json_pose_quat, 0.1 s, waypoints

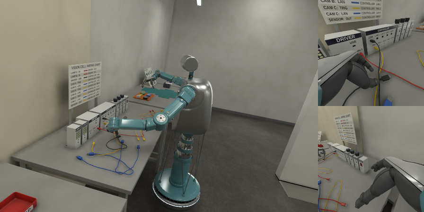R 517 -401 232, -23 63 -74, 94 35 0, 96, tips 15 -12 123, 21 106 124, 4 106 125. L 509 431 54, -18 -57 -80, -96 29 0, 15, tips 15 -26 125, 15 -68 125, 7 -43 74. Base. Camera 22 1563 694, 16 -94 -31, -97 -22 14
{"right": {"position": [0.517, -0.401, 0.232], "rotation": [0.293, -0.534, -0.766, -0.204], "gripper": 0.096, "thumb": [0.015, -0.012, 0.123], "index": [0.021, 0.106, 0.124], "middle": [0.004, 0.106, 0.125]}, "left": {"position": [0.509, 0.431, 0.054], "rotation": [0.254, 0.563, -0.763, 0.187], "gripper": 0.015, "thumb": [0.015, -0.026, 0.125], "index": [0.015, -0.068, 0.125], "middle": [0.007, -0.043, 0.074]}, "base": [0.000, 0.000, 0.000]}

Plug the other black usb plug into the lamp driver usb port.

{"right": {"position": [0.517, -0.401, 0.233], "rotation": [0.291, -0.534, -0.767, -0.207]}, "left": {"position": [0.505, 0.416, 0.061], "rotation": [0.254, 0.567, -0.761, 0.188], "gripper": 0.016, "thumb": [0.013, -0.026, 0.123]}}
